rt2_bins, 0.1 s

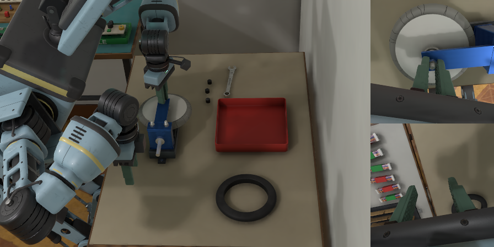R 357 -340 236, -1 0 -100, 0 100 0, 52. L 374 79 126, 0 0 -100, -33 -94 0, 12. Base. Camera 679 -1379 1322, -12 74 -66, 99 9 -9

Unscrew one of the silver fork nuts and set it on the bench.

0 128 128 128 128 128 128 134 128 128 128 128 128 173 255 128 128 128
